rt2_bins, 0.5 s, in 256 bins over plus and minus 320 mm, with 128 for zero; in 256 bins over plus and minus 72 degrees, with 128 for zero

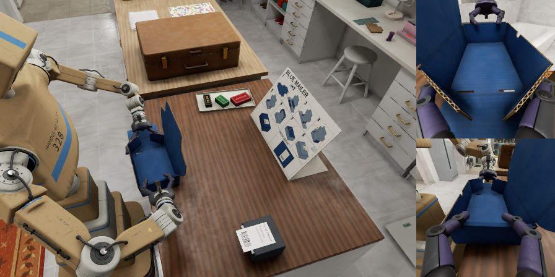R 380 -139 938, -7 95 -30, 100 8 0, 60, tips 0 -38 146, 0 38 146. L 373 66 888, 8 -92 -38, -100 -8 0, 126, tips 0 92 134, 0 -92 135. Base. Camera 395 -787 1865, 19 64 -75, 96 -28 1

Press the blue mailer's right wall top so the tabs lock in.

0 128 128 128 128 128 128 132 128 128 128 128 128 128 128 128 128 128 128 128 0 128 128 128 128 128 128 128 128 128
